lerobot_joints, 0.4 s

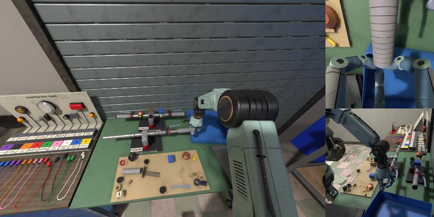R joints 3 39 84 0 49 23, 556 -34 103, -1 0 -100, 90 -44 -1, 14, tips 0 -12 130, 10 13 132, -14 8 132. Torso joints 279. Base. Camera 57 202 740, 77 -2 -64, -3 -100 0
{"j1.pos": 3.1, "j2.pos": 39.1, "j3.pos": 84.4, "j4.pos": 0.4, "j5.pos": 49.4, "j6.pos": 22.6, "grip.pos": 10, "thumb_x.pos": 0.0, "thumb_y.pos": -12.2, "thumb_z.pos": 130.3, "index_x.pos": 9.6, "index_y.pos": 12.6, "index_z.pos": 131.6, "middle_x.pos": -14.3, "middle_y.pos": 7.6, "middle_z.pos": 132.2, "t1.pos": 279.0, "forward.pos": 0.0, "left.pos": 0.0, "turn_left.pos": 0.0}

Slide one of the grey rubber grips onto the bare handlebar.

{"j1.pos": 1.0, "j2.pos": 39.0, "j3.pos": 84.7, "j4.pos": -0.2, "j5.pos": 49.3, "j6.pos": 25.1, "grip.pos": 16, "thumb_x.pos": 0.0, "thumb_y.pos": -21.3, "thumb_z.pos": 134.7, "index_x.pos": 18.7, "index_y.pos": 9.6, "index_z.pos": 134.6, "middle_x.pos": -14.6, "middle_y.pos": 7.7, "middle_z.pos": 132.4, "t1.pos": 279.0, "forward.pos": 0.0, "left.pos": 0.5, "turn_left.pos": 0.1}
